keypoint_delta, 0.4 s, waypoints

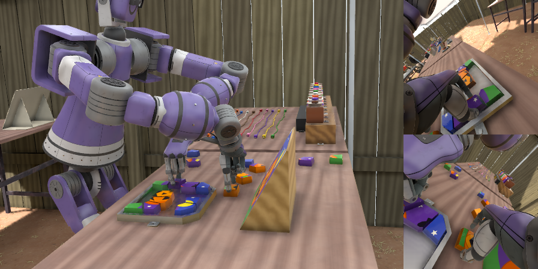R 62 380 1159, 0 100 0, 27 0 96, 36, tips 14 11 124, 15 82 126, 7 44 74, -10 40 66. L -97 369 1193, 0 100 0, 33 0 94, 16, tips 15 -25 124, 15 -67 125, 6 -45 62, -10 -43 56. Base. Camera 1252, -1 20 98, 100 6 0

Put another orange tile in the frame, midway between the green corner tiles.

R500507500504499513497500486t500511500i500490500m500500500r500500500 L500509501495500487504500513t500499499i500501499m500500500r500500500 B500500500
